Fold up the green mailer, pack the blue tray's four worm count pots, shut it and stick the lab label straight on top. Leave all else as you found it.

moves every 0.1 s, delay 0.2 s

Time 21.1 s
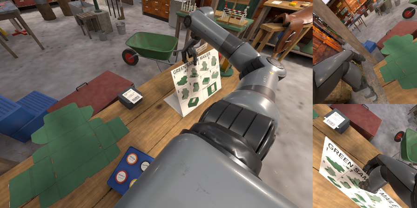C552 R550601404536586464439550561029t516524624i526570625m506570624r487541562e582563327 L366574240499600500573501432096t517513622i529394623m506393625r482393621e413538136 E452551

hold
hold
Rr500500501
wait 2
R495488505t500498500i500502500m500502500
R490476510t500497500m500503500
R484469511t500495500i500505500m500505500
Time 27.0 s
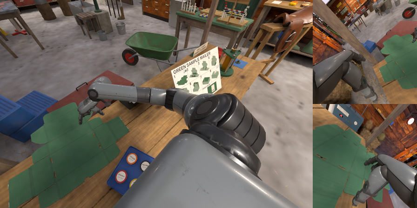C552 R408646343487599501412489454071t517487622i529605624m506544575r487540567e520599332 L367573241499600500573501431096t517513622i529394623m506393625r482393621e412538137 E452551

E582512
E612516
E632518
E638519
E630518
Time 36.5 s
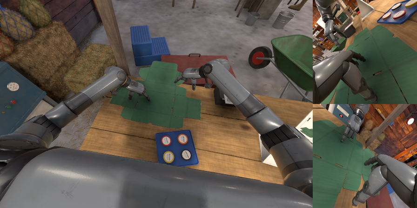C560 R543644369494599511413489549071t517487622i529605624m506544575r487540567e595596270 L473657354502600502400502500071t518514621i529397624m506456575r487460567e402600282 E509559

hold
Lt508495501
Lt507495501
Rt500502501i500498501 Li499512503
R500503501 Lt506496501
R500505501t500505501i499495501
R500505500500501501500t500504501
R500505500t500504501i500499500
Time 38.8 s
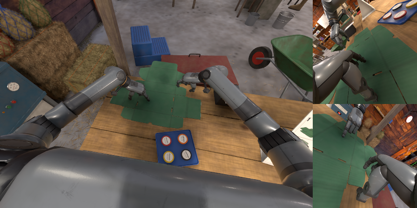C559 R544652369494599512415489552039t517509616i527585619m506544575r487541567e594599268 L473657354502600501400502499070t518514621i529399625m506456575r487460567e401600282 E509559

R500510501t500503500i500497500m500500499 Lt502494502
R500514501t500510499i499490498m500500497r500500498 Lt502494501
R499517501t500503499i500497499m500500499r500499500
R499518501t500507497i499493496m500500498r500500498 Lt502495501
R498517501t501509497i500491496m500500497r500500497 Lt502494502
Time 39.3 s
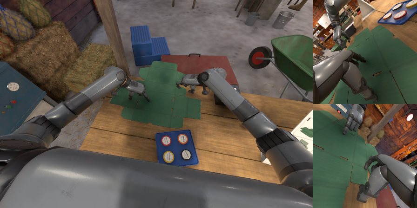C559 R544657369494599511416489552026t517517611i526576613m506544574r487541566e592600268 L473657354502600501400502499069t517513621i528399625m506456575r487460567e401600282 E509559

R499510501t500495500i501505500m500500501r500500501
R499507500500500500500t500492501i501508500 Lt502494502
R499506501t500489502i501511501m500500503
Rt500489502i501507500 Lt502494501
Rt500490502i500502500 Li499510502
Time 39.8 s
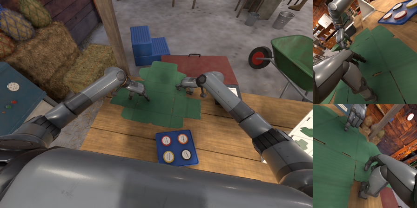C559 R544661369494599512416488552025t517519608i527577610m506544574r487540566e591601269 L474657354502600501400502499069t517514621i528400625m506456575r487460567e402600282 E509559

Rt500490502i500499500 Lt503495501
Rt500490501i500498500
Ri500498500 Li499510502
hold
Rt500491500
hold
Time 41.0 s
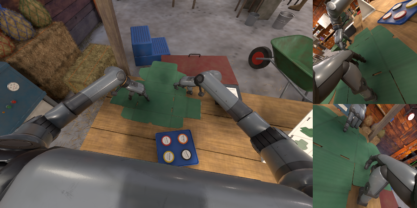C559 R540660370495599511415490552038t516506610i527579610m506544575r487540567e589601270 L473657354502600501400502499069t517513621i528400625m506456575r487460567e401600282 E509559

R495486502t502504499
R493478503
R487476504t501504499
R481476505
R476480506
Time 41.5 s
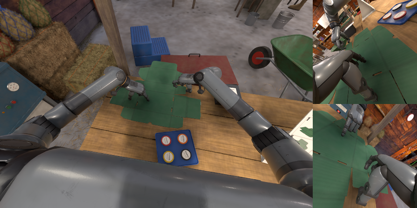C559 R538652370495599512416489552037t517508610i527579610m506544575r487540567e590600271 L473657354502600501400502499069t518513621i528400625m506456575r487460567e401600282 E509559

R472485507 L498513497t502494501
R468492507t501502500
R468501508
R469511508t500501500
R472521507
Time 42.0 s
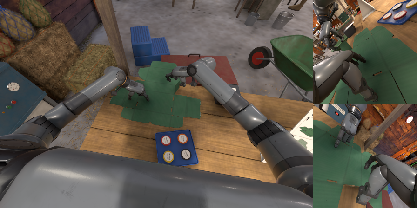C559 R523642374495599512415489552033t518512609i527579610m506544575r487540567e586598277 L473657354502600501400502499068t517512621i528400625m506456575r487460567e401600283 E509559

R477529506
R483533506t498495501 L499513498
R485525505
R489523503t499499500 Lt501495502
R494517502
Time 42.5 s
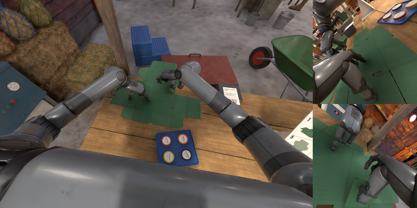C559 R513654375494599511415489552034t517511609i527579610m506544575r487540567e575601280 L473657354502600501400502499068t518512621i528400625m506456575r487460567e401600282 E509559

R498508502
R500503502 Lt501494501
Lt501495501
hold
hold
R503490501 Lt501495501i499507501
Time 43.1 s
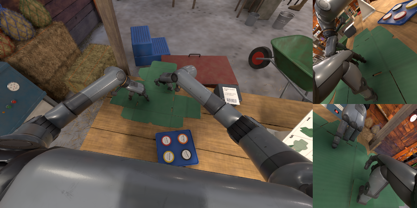C559 R511658376494599512416489552034t517511609i527579610m506544575r487540567e573601280 L473657354502600501400502499068t517513621i528401626m506456575r487460567e402600282 E509559

R506476500
R513468497
R520469492
R526477480t501502500 Lt500495501i499508502
R527488468t501503500 Li499509502
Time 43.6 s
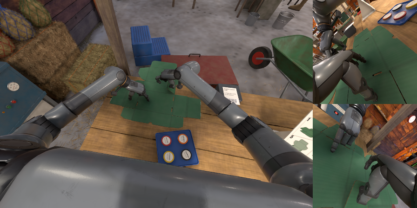C559 R516647374494599512416489552034t516510609i527579610m506544575r487540567e581600278 L473657354502600501400502499068t517513621i528401625m506456575r487460567e402600282 E509559

R521498458
R513505453
R508511451498497500500
R507513452498494500500
R508513453497491500500
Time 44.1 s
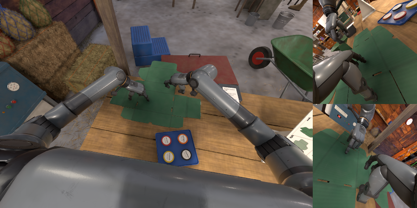C559 R526643353494599512415489552032t517513609i527579610m506544575r487540567e596604258 L473657354502600501400502499068t517513621i528401625m506456575r487460567e401600282 E509559

R509514453496490500500
R509515454496489500500
R508515455496489500500
R507515462497491500500
R505516471497493501500
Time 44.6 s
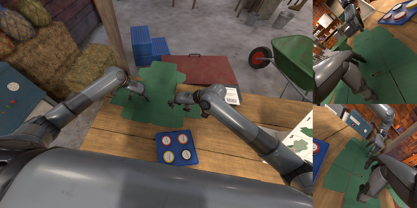C559 R531650324493600506407491535032t517513609i527579610m506544575r487540567e606601241 L473657354502600501400502499068t517513621i528401625m506456575r487460567e401600282 E509559

R502517483 Lt500495501
R500517494499498500500
R500517500
R499516502
R499510502
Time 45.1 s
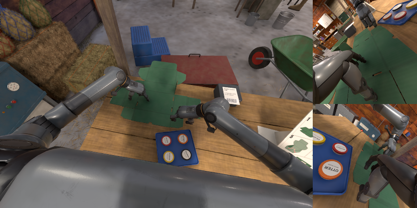C559 R532658315492600503405491529032t517513609i527579610m506544575r487540567e608600235 L473657354502600501400502499068t517513621i528401625m506456575r487460567e401600282 E509559

hold
R500503502
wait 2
Rt499500501 Li499508502
hold
Li499508501
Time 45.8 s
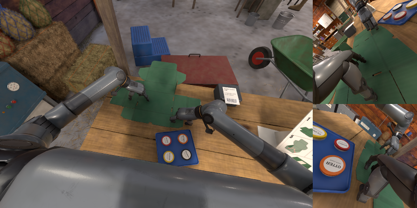C559 R532661315492600503405491529031t518514608i527579610m506544575r487540567e607601235 L473657354502600501400502499067t517513621i528401626m506456575r487460567e401600282 E509559

Lt499495501i499507501
Li499506501
Rt499499502
R496503502
R492503503
R490504504 Lt500495501i499507501
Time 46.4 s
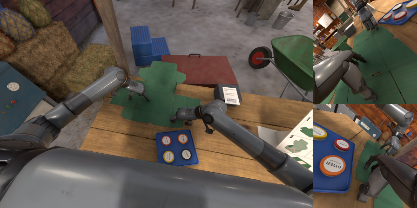C559 R532661315492600503405492529031t518514609i527579610m506544575r487540567e607601236 L473657354502600501400502498068t517512621i528401625m506456575r487460567e401600282 E509559

R490504504
R493498503
R494492502 Li499508502
R494484503t500503499
R492478503 Li499509502
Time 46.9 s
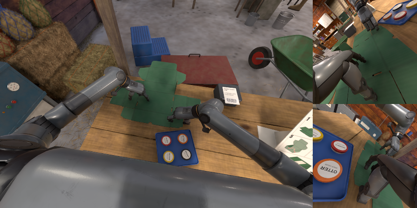C559 R528660315493600503405492529034t516511611i527579610m506544575r487540567e605602237 L473657354502600501400502498068t517513621i528401625m506456575r487460567e401600282 E509559

R486476504t501505498
R481477506t501505498
R475481507t501506497 L498513498
R471486507
R468495507t500505498
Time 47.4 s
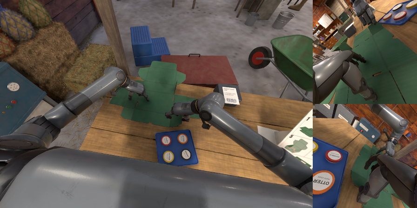C559 R522647317493600503405492529033t517512610i527579610m506544575r487540567e604602242 L473657354502600501400502498067t517513621i528401626m506456575r487460567e401600282 E509559

R468503508
R470512507 Li499508501
R473519507
R478525506t500495502 L499513498
R481525506t500495502 Li499509502
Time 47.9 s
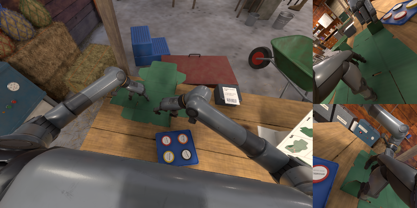C559 R507647320493600502405492529026t517519607i527579610m506544575r487540567e596608251 L474657354502600501400502498067t517512622i528401625m506456575r487460567e402600282 E509559

R485524504t500496502 Lt501496500
R490522503
R495515502t500498501 Lt501495501
hold
Li499509502
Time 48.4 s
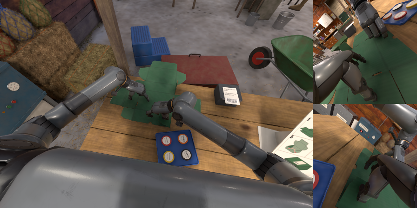C559 R500658321492600503405492529032t517513609i527579610m506544575r487540567e589611252 L473657354502600501400502499068t517513621i528401625m506456575r487460567e402600282 E509559

hold
L498513498
hold
R501501502 Li499508501
R503490502t500500501
R506476501 Li499507501
R514468500500499500500
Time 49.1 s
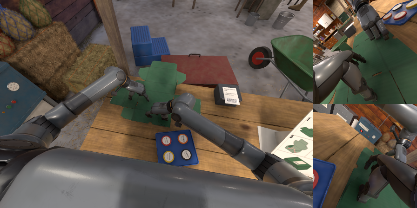C559 R501655321492600503405491529032t517513610i527579610m506544575r487540567e590611252 L473657354502600501400502499068t517513621i528401625m506456575r487460567e401600282 E509559

R524468500
R536474501499497501500t500501499e525484492 Li499508502
R546481502499495501500 Li499509502
R550485504500495501500
R551490507500495501500
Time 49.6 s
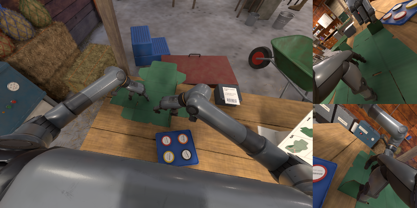C559 R516641320491600503404490525031t517514609i527579610m506544575r487540567e602603249 L473657354502600501400502499067t517512621i528401625m506456575r487460567e401600282 E509559

R549500513
R548510521
R546517524
R544519524
R541520523499505499500
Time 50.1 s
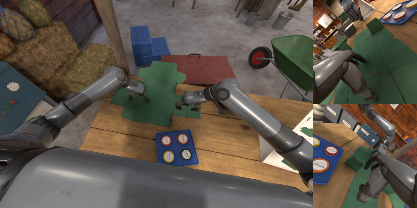C559 R545643328489599503403489521031t517514609i527579610m506544575r487540567e611594245 L473657354502600501400502499067t517512621i528401626m506456575r487460567e401600282 E509559

R536522520499511499500
R527523515500513500500 Li499508501
R520523512500513500500
R512521508500509499500
R505519505
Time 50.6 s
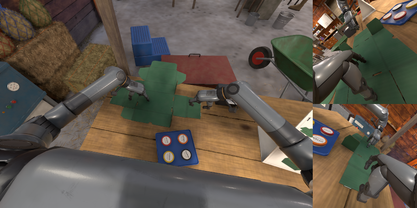C559 R561654336490599504409489539031t517514609i527579610m506544575r487540567e610595243 L473657354502600501400502499067t517512621i528401625m506456575r487460567e401600282 E509559

R500518503 Li499509502
R499517502
R499511502
hold
hold
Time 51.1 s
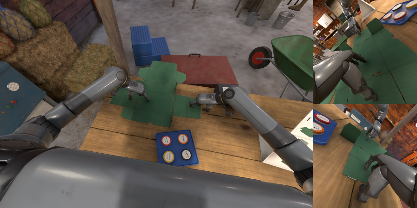C559 R561661337491599505409490540030t518514608i527579610m506544575r487540567e608598244 L473657354502600501400502499067t517512621i528401625m506456575r487460567e401600282 E509559

Rt499499501 Lt501495501
L498513498
Rt499498502
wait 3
R495504502
R490504503
R487504504t499499502
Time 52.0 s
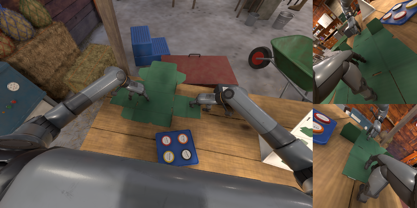C559 R560660338491600505409490540032t517513609i527579610m506544575r487540567e608598244 L473657354502600501400502499067t517512622i528401625m506456575r487460567e401600282 E509559

R488502504
R492497503
R494492502
R494487502
R492482503t501504499
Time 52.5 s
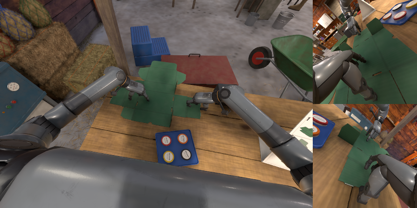C559 R557659338491600504409490540035t516510611i527579610m506544575r487540567e607598245 L473657354502600501400502499067t517512622i528401625m506456575r487460567e401600282 E509559

R489479503t501505498
R485478504t501506497
R481479505t502506497
R476481506t502507496
R472486507
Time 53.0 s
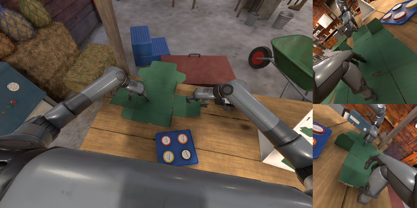C559 R553648339492600505409491540034t516511611i527579610m506544575r487540567e609596247 L473657354502600501400502499067t517512622i528401625m506456575r487460567e401600282 E509559

R469492507t501506498
R469498507
R471503506
R474507506t500500501
R480507505t500498501 L499513498
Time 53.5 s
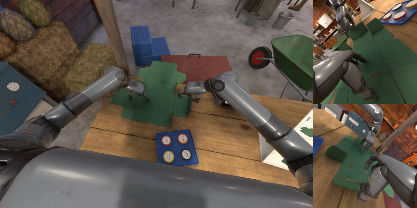C559 R538642342491600505409490540027t518518607i527579610m506544575r487540567e605597253 L473657354502600501400502499067t517512622i528401625m506456575r487460567e401600282 E509559

R497498502
R514488499500500501500t500496502
R528488496501500504500t500497502
R535496492502500506500
R537509491503500508500t499499500
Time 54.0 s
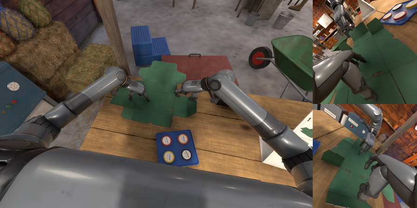C559 R541639341489599505409488540030t518515609i527579610m506544575r487540567e607596251 L474657354502600501400502499067t517512622i528401625m506456575r487460567e402600282 E509559

R534518491504500509500
R526524493504500509500t500502500i500497500r500500499
R517525495503500509500t500502499i500498499r500501500
R504522499503500509500t500503500i500497500r500500499
R496518502503500508500t500509499i499492498m500500498r500500498
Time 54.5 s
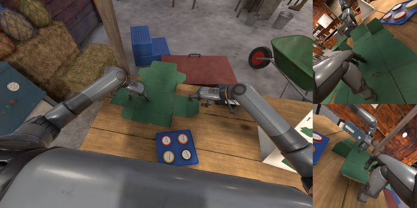C559 R556648336471595513413469538028t517516609i527577610m506544575r487541566e609598238 L473657354502600501400502499067t517512622i528401625m506456575r487460567e401600282 E509559

R495510502t501516497i499485495m500500497r500500497
R498504502500500501500t500498499i500500499m500500501r500500501
Rt500495500m500500502
Rt500495500i500499502
Rt500502500i500496501
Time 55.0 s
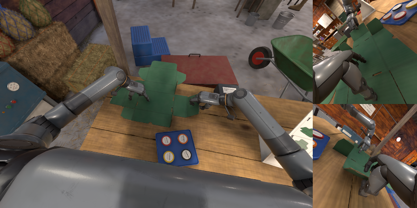C559 R555652336466593516415463537020t517521608i526572608m506544574r487540566e607601237 L473657354502600501400502499067t517512622i528401625m506456575r487460567e401600282 E509559

Rt500504500
Rt500504500i500495500
Rt500504500i500495500
Ri500495500
Rt500503500i500495500
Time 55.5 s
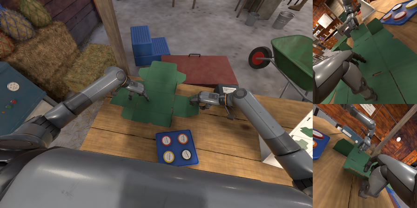C559 R555652336466593516415463537013t518524608i526565609m506544575r487540567e607601237 L473657354502600501400502499067t517512622i528401625m506456575r487460567e401600282 E509559

Rt500503500i500495500
Rt500503500i500495500
Rt500504500i500495500
Rt499504500i499495500
Rt499504500i499495500
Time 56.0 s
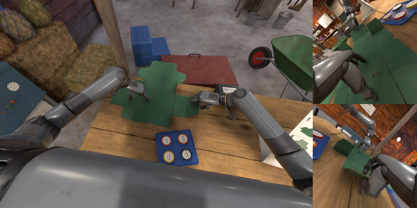C559 R555652336466593516415463537004t518530608i525557609m506544575r487540567e607601237 L473657354502600501400502499067t517512622i528401625m506456575r487460567e401600282 E509559

Rt500504500i500495500
Rt500504500
Rt500505500i500499500
Rt501507496i499493495m500500499r500500499
Rt502513492i499487490m500500497r500500497
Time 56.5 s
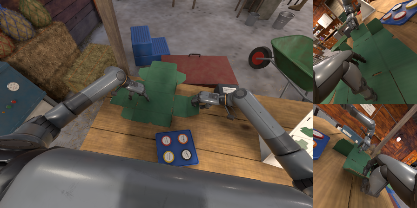C559 R555651336466593516415463537000t517533609i524552610m506544575r487540567e607601237 L473657354502600501400502499067t517512622i528401625m506456575r487460567e401600282 E509559

Rt504518489i499481485
Rm500500497r500500497
Rt504518490i499481486m500500497r500500497
Rm500500497r500500497
Rm500500497r500500497
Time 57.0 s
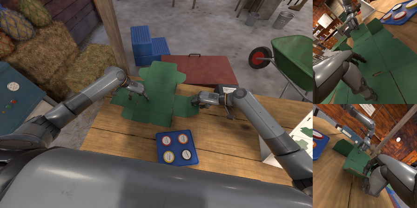C559 R554651337466593516415462537000t517535607i524552609m506544570r487540562e607601237 L474657354502600501400502499067t517512622i528401625m506456575r487460567e402600282 E509559

hold
Rm500500497r500501497
hold
hold
Rm500500497r500501498
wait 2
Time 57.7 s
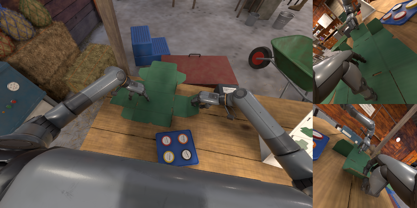C559 R554651337465592516415462537000t517535607i524552609m506544566r487542558e607601237 L474657354502600501400502499067t517512622i528401625m506456575r487460567e402600282 E509559

hold
hold
hold
R495494503498497495500
R488486505496494490500 Lt500496501
R485482506495494487500
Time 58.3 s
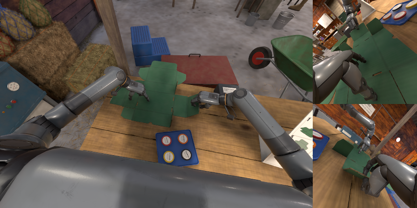C559 R552649337469594513413466535000t517536607i524552609m506544564r487542556e607601238 L473657354502600501400502499067t517512622i528401625m506456575r487460567e401600282 E509559

R483481506495494486500
R482482506495495486500
R480483506496496487500t502515492i498481485m500501500r500501500 L498513498
R477484507496497487500
R476484507496498487500
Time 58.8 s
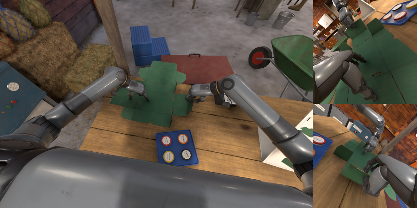C559 R543640339492600503405491529000t518537606i524551610m506545564r486543556e608595251 L473657354503600501400503499067t517512622i528402626m506456575r487460567e401600282 E509559

R476485507496499487500 L498513498
R475487507496499488500
R476490507497499490500
R478493507497499492500t502512494i499486488
R486497505t501504498i500494496
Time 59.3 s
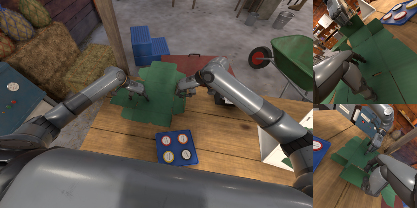C559 R533633341513599497405513528000t517536606i524551610m506545564r486543556e603591267 L473657354503600501400503499067t517512622i528402626m506456575r487460567e401600282 E509559

R495500504499499499500t500499500i500501500
R499501502t500499500
Rt500498500i500502500
R500501502t500498500i500502500 L498513498
Rt500494501i501507500m500500502r500499502
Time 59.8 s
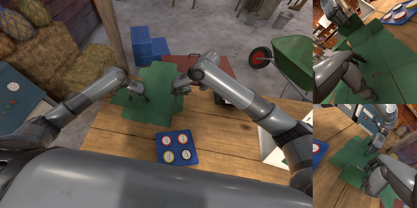C559 R530632341517598496405518528000t517534607i524552610m506545564r486543556e600591271 L473657354503600501400503499067t517512622i528402626m506456575r487460567e401600282 E509559

Rt500494502i501508499m500499505r500499505
Rt500494501m500498507r500499505
Rm500499507r500499505
Rt500498499m500500506r500499505
Rr500499504 Li499508501
